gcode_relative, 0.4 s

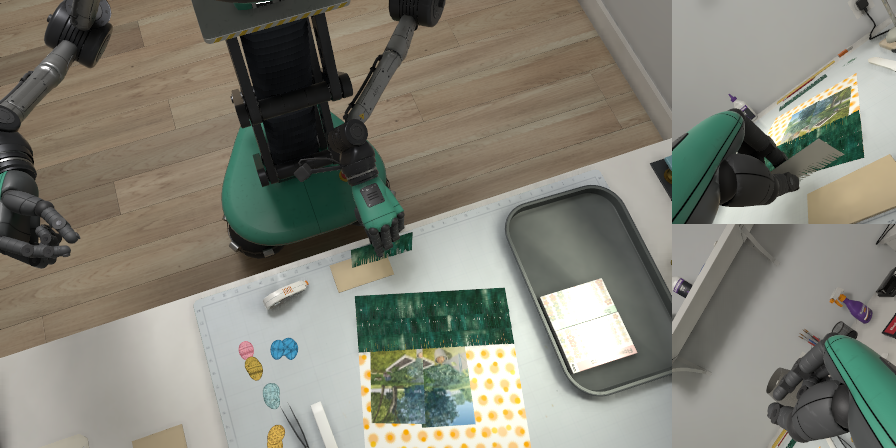R 445 -377 425, 65 76 7, 76 -65 -5, 0, tips 15 37 124, 17 56 126, 6 43 75, -10 40 66, -22 39 60. L 490 51 82, 49 3 -87, -87 -7 -49, 0, tips 15 -42 126, 16 -56 126, 6 -43 69, -10 -41 61, -21 -40 55. Camera 738 -115 1048, -31 10 -94, 32 95 0

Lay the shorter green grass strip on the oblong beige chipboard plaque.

T2 G91 G1 X4.5 Y-30.1 Z-27.4 A0.0 B-0.5 C1.9 S0.3
